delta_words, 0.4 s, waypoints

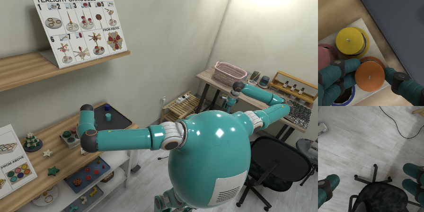R 620 810 1119, 4 99 16, 17 -16 97, 84, tips 0 -51 145, 12 50 146, -12 50 146. L -292 956 916, -12 94 31, 96 3 27, 30, tips 0 24 145, 12 -22 146, -12 -24 147. Base. Camera 1807, 11 60 79, 98 -17 0

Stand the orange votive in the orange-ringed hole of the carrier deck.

R close 1t500500500i500500500m500500500 L left 1 down 4 tipaway 0 close 15t500493498i500504498m500507498 B500500500
